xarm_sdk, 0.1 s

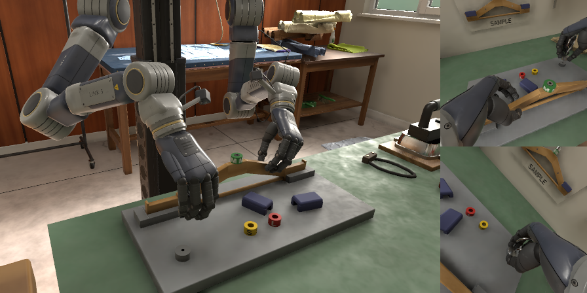R 559 -192 101, 0 -1 -100, 97 23 0, 17, tips 15 30 124, 22 61 126, 4 62 125, -12 56 122, -28 58 110. L 459 44 85, -1 -50 -86, -100 1 0, 22, tips 15 -28 124, 24 -65 125, 6 -65 126, -10 -40 66, -22 -39 60. Base. Camera 1013 -424 455, -78 47 -42, 51 86 3
right.set_servo_cartesian([559.4, -192.3, 100.6, -179.9, 0.3, 103.2])
right.set_gripper_position(148)
right.move_thumb(14.8, 29.8, 123.8)
right.move_index(21.9, 60.8, 125.7)
right.move_middle(3.6, 62.2, 125.1)
right.move_ring(-12.5, 55.8, 121.9)
right.move_little(-27.7, 57.7, 109.6)
left.set_servo_cartesian([458.8, 43.6, 85.3, 179.7, -30.2, -90.2])
left.set_gripper_position(192)
left.move_thumb(15.2, -28.4, 124.4)
left.move_index(23.5, -65.2, 125.1)
left.move_middle(6.1, -65.1, 125.7)
left.move_ring(-9.9, -40.2, 66.0)
left.move_little(-21.7, -39.2, 59.8)
base.move(0.0, 0.0, 0.0)

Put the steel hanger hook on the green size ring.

right.set_servo_cartesian([532.2, -152.3, 119.9, -180.4, 0.1, 116.7])
right.set_gripper_position(15)
right.move_thumb(16.8, 48.8, 117.8)
right.move_index(19.9, 48.8, 121.7)
right.move_middle(3.8, 57.5, 123.3)
right.move_ring(-12.5, 55.7, 122.0)
right.move_little(-27.6, 57.6, 109.6)
left.set_servo_cartesian([458.8, 43.7, 85.4, 179.7, -30.2, -90.2])
left.set_gripper_position(193)
left.move_thumb(15.0, -27.8, 124.6)
left.move_index(23.5, -65.7, 125.4)
left.move_middle(6.0, -64.3, 125.0)
left.move_ring(-10.0, -40.4, 65.7)
left.move_little(-21.5, -39.2, 59.9)
